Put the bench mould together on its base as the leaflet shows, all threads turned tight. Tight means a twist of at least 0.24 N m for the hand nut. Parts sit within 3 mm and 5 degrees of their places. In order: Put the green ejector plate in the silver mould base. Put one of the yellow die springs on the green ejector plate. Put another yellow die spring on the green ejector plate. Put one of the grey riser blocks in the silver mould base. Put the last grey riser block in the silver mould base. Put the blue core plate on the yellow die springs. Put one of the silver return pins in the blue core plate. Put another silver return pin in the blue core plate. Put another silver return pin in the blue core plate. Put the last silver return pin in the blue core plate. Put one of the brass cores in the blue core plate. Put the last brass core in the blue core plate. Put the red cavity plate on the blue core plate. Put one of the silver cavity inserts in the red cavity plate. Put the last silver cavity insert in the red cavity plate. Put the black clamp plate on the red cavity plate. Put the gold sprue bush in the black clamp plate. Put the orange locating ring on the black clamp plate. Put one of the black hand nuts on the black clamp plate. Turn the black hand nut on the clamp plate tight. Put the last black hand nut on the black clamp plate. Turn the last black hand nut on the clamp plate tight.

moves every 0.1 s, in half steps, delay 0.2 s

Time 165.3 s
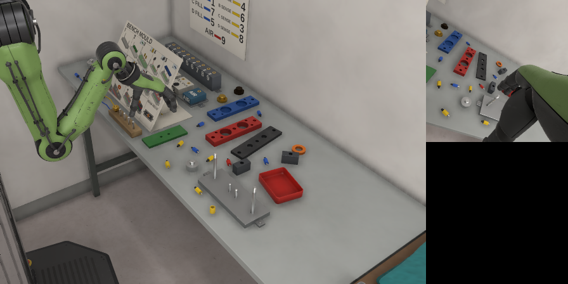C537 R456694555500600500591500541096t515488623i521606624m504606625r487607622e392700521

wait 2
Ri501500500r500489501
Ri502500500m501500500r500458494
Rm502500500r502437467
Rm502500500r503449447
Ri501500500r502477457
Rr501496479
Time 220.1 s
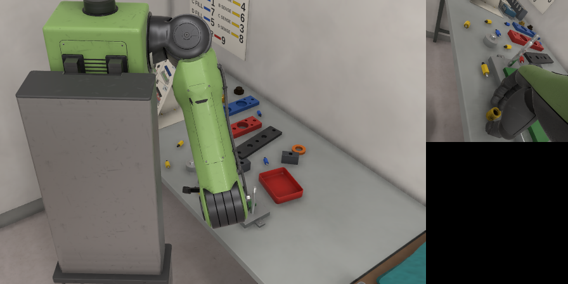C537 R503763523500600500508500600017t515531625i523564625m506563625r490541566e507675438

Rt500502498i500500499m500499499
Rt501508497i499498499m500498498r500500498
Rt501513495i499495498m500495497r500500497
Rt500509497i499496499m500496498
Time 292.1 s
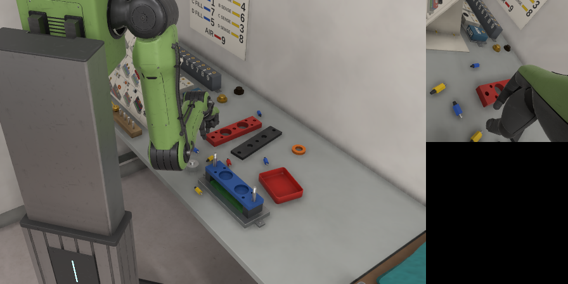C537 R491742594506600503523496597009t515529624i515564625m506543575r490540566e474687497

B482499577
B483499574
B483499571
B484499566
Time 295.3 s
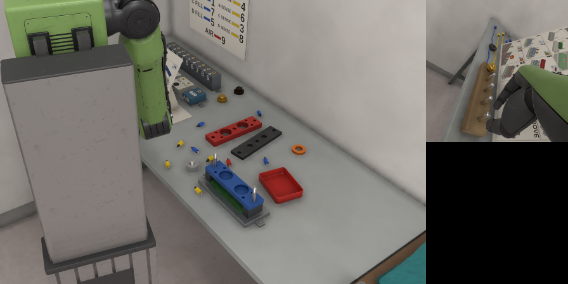C537 R429753625511599512460493591009t515529624i515564625m506543575r490540566e460688531

hold
hold
Rt500505500i501496500
Ri501495500
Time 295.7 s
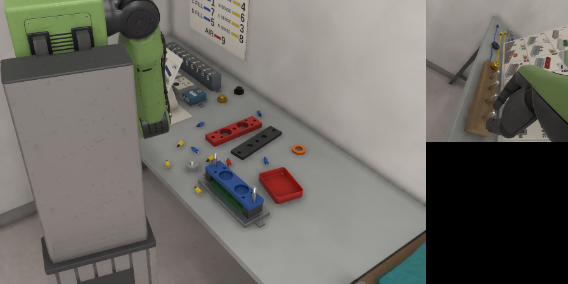C537 R429754625511599512460493591009t515529624i515564625m506543575r490540566e459688532

Rt500505500
Rt500505500i500495500
Rt500504500i500495500
Rt500504500i500495500
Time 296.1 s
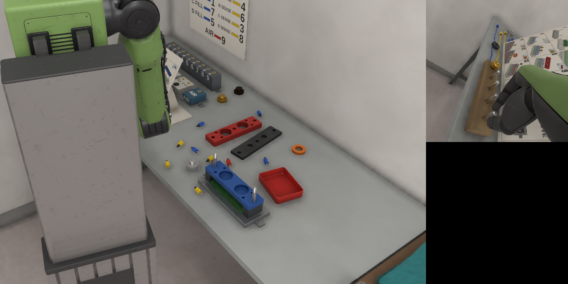C537 R429754625511599512460493591001t515535624i516559626m506543575r490540566e459688532

Rt500501500i500498500
Rt500505498i501495498m500500499r500500499
Rt501510496i502491496m500500497r500500497
R500502500t501512496i502489496
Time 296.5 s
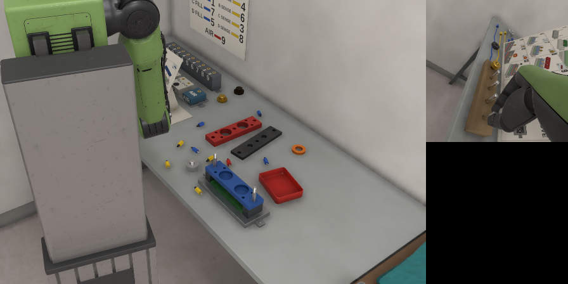C537 R429754625511599512460493591000t515537624i516556626m506543574r490540566e459688532

Rm500500497r500500497
Rm500500497r500500497
Ri502489496m500500497r500500497
Rm500500497r500500497
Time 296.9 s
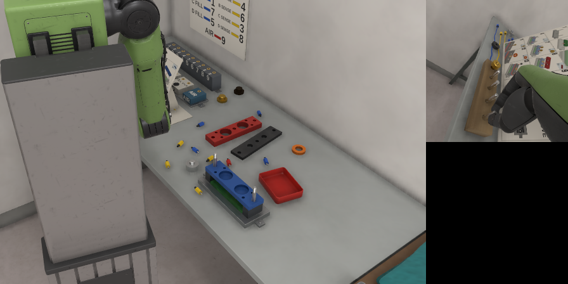C537 R429754625511599512460493591000t515538624i516556626m506544571r490540562e459688532

hold
R500498500m500500497r500501497
R500484500
R501466499m500500497r500501498
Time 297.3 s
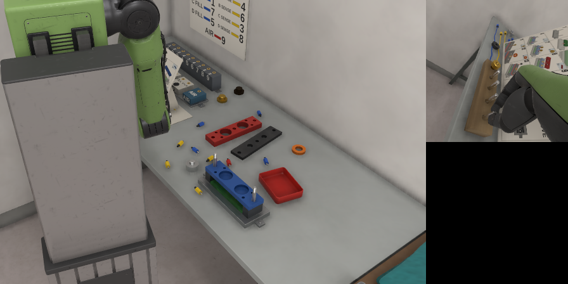C537 R429754625511599512460493591000t515538624i517555626m506544567r490541559e459688532

R504450496500502500500
R509440490500504500500m500501497r500501498
R527440470497508500500
R543446450494512500500
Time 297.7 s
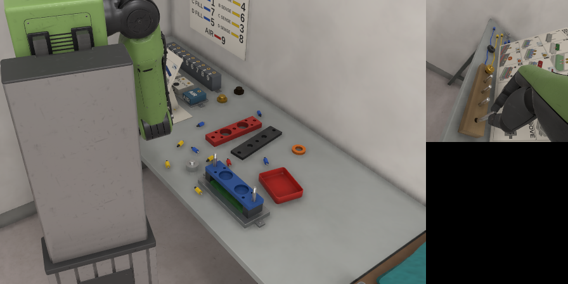C537 R431742623511599512462493592000t515538624i517555626m506544564r490542556e462688529

R551460441494514500500
R550478442494514500500
R540494456494512500500
R528502469496508502500
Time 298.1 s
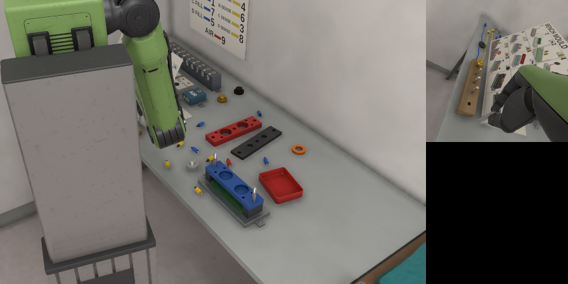C537 R441735612512599507470497595000t515538624i517555626m506545563r490542556e473687519

R515504484497504500500t502511496r500501500
hold
hold
hold
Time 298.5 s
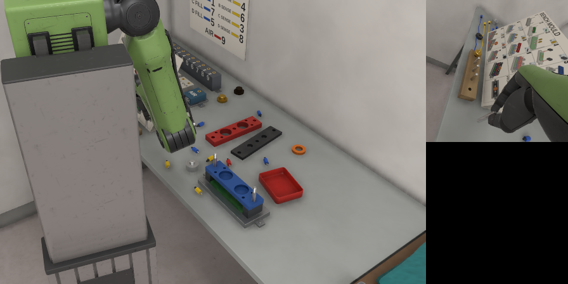C537 R444736608512599505474498597000t515538624i517555626m506545563r490543556e477687516

B497500496
B489500484
B478501468
R504498493 B468501451
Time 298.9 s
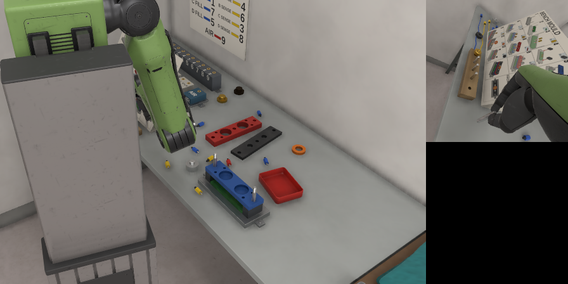C537 R447736606512599504476499597000t515538624i517555626m506545563r490543556e478687513

B460502440
R505496494 B454503432
R501498498 B452503430
Rt503510497 B455503434
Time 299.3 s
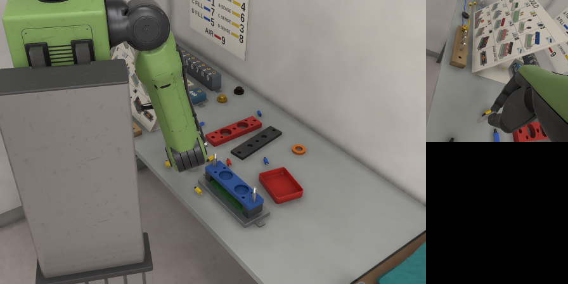C537 R472736583512599502492499600000t515538624i517555626m506545563r490543556e487686487

R497500501500500500500 B459503440
B466502451
R498500504 B476501467
B487501483
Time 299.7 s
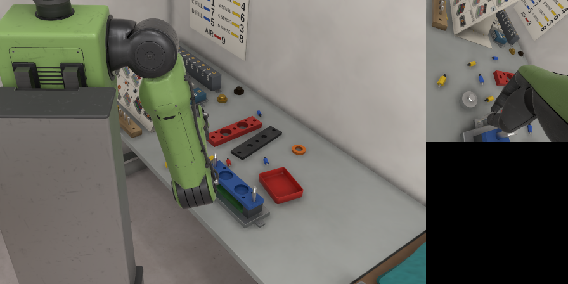C537 R495736552513599500512498599000t517537624i517555625m506545563r490543556e491686458

hold
R499502510
hold
hold
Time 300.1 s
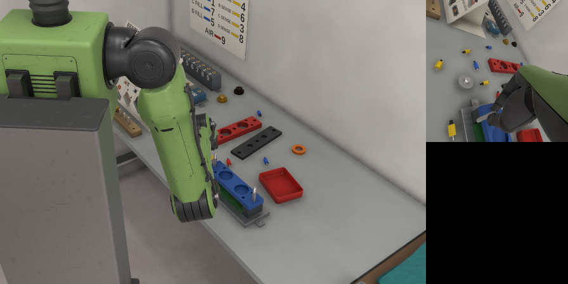C537 R497736551513599500514499599000t517537624i517555625m506545563r490543556e491687453

hold
R512486485501504498500
R526476473501506498500
R547480457503510497500
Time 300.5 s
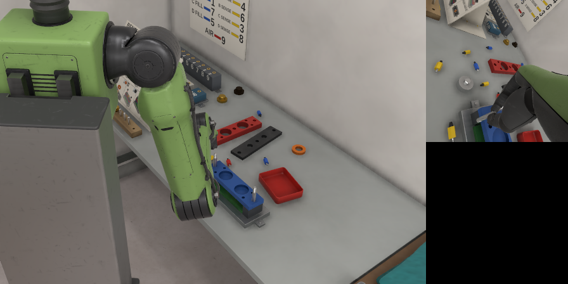C537 R498734549513599500515498599000t517537624i517555625m506545563r490543556e492686452

R564490438504512495500
R572498428504510495500
R574504429503508497500
R568508435503504497500
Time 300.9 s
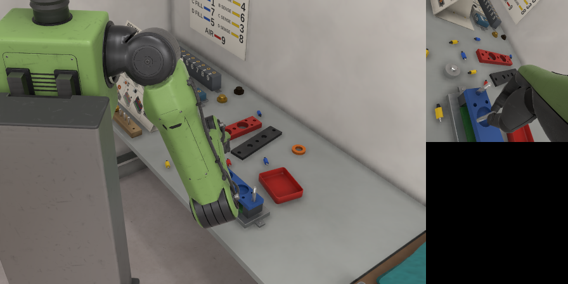C537 R510732537516599501522495597000t517537624i517555625m506545563r490543556e507678440

R560510443501500498500
R547512457
R531512471500498500500
R516508484
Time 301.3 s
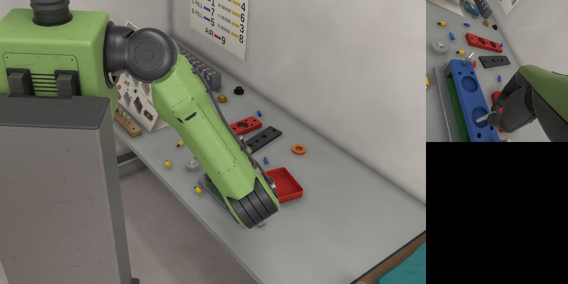C537 R524734524516599502523494597000t517537624i517555625m506545563r490543556e523664431

hold
R500500500
hold
R500500500500502500500
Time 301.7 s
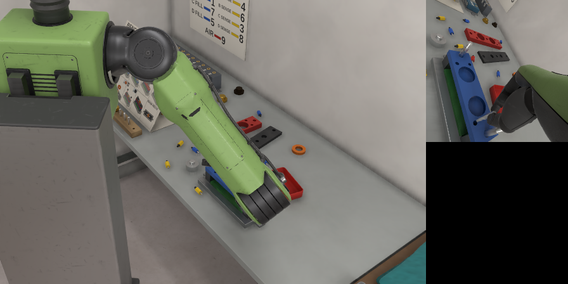C537 R525735523516599502522494597000t517537624i517555625m506545563r490543556e525662430

R502504501497508501500
R503506503496512501500
R503508503495514502500
R501508503495514502500
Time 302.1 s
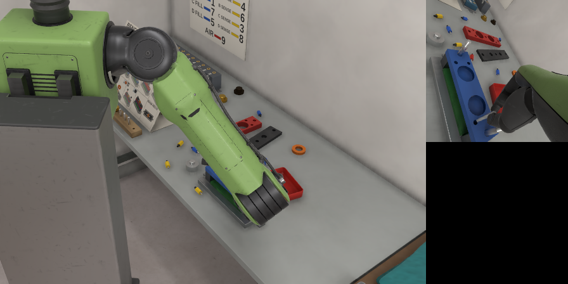C537 R526736523516599499528496596000t517537624i517555625m506545563r490543556e524664431

R500508500496510501500t501511497
R499508502497506501500
R500510500
R500514500500498500500
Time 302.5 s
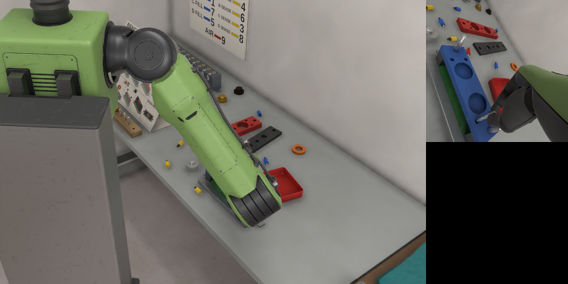C537 R526738523514599495535499594000t517537624i517555625m506545563r490543556e521667433

R500524500500496500500
R500534500500494500500
R500536500500494500500
R500532500500496500500
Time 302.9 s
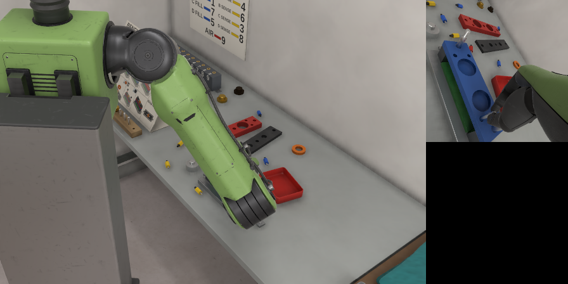C537 R526743523514599496532499595000t517538624i517555625m506545563r490543556e518669433

R500520500
hold
hold
R502504501500500500500
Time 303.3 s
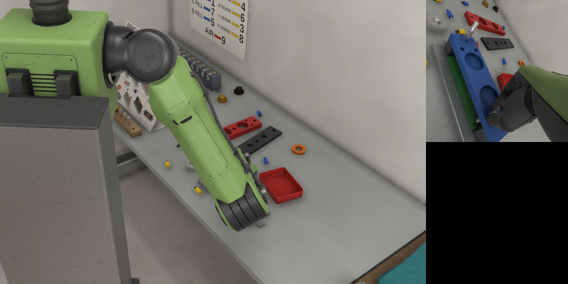C537 R526747523514599496530499595000t516537625i517555625m506545563r490543556e516671434

Rt501508497i500492497
Rt500503499i500497499
R502504501500500500500t500499500i500501500
Rt501498500i501502500
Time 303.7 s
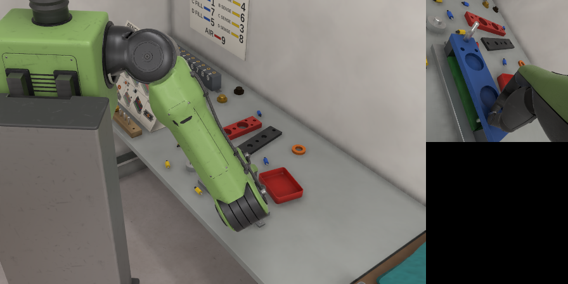C537 R526747523514599496530499595000t515537624i516555625m506545563r490543556e516671434

Rt500496500i500503500
Rt501495500i500504500
Rt500493501i499505500m500499505r500498504
Rt500493501m500499504r500499505
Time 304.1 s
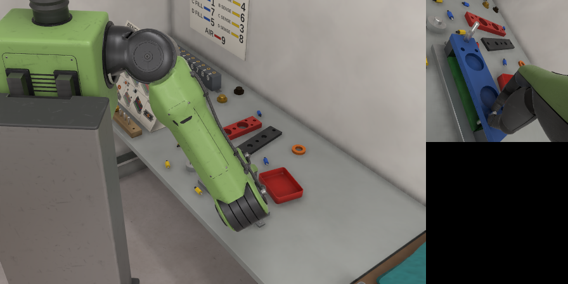C537 R526747523514599497530499595001t515536624i517559625m506545563r490543556e516671434

Rt500493501i499502500m500499508r500499505
Rt500493501r500499506
R503496499t500494501i499502500m500501504
R502476501500502500500t500495500m500500502r500499504
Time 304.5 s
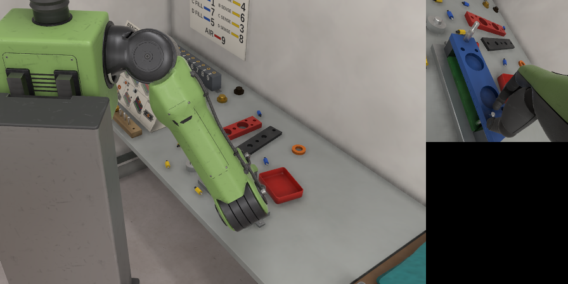C537 R526747523514599496530499595008t515529624i516562625m506543570r490541562e516671434

R495452507500506500500t500501500m500500502
R481434523503506499500m500500502
R466430541504504499500m500500502
R451438561504502501500
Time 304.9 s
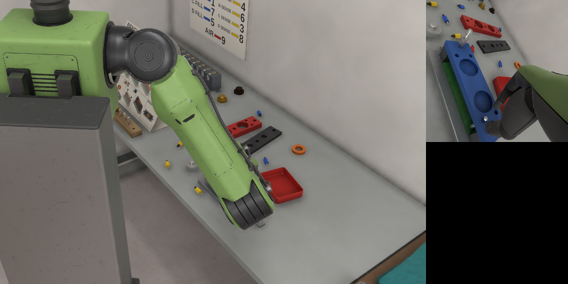C537 R524738525514599497533498594012t515527625i515564626m507543573r490540566e519669434

R440452574503502503500
R435462581502498505500
R435470581502496507500
R435474583502494507500
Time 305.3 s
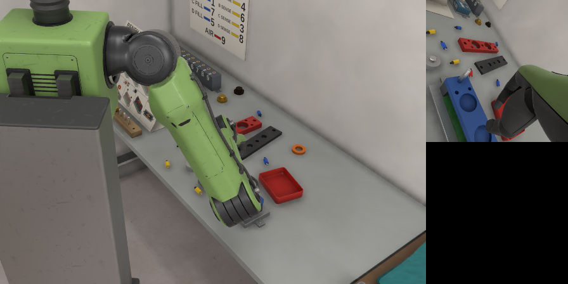C537 R511726543512599500533496594010t515528625i515565626m507543574r490540566e509678444

R435478583501492509500
R435482583503490510500
R432482584503488510500
R432484584503488510500
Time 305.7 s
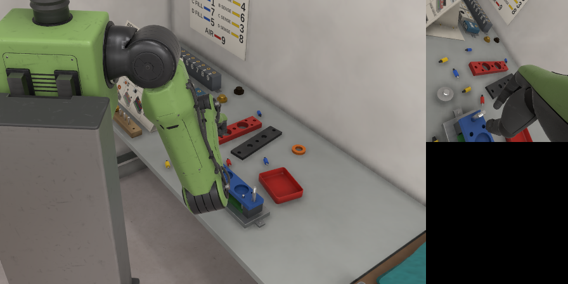C537 R496722561505600501528497596010t515528625i515565626m507543574r490540566e494686462

R434486585503488510500
R435490583504486508500
R435490583504486508500
R432490584504488508500
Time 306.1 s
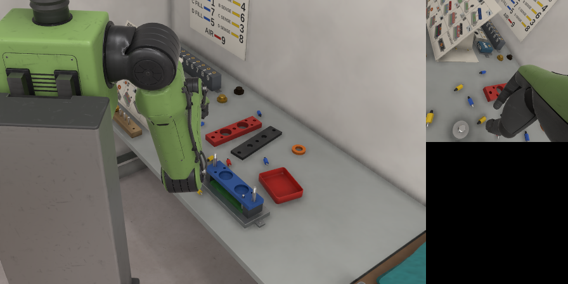C537 R484719577499600503519497598010t515528625i515565626m507543574r490540566e481687480

R432492584504488508500
R432494584504490508500
R433494582504490508500
R433494582504492508500
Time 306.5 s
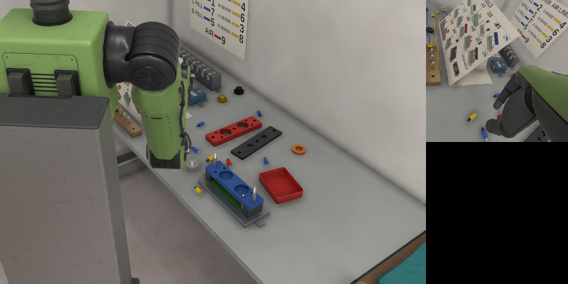C537 R467718598492600505509496599010t515528625i515565626m507543574r490540566e471682497

R435496583504492508500
R439500578504494508500
R446502570504496506500
R459502551505496504500
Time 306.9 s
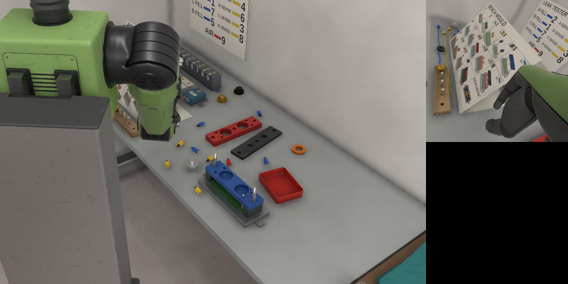C537 R454717614487599506504495600010t515528625i515565626m507543574r490540566e464672514

R473502533503498503500
R488502515
R497500503
hold
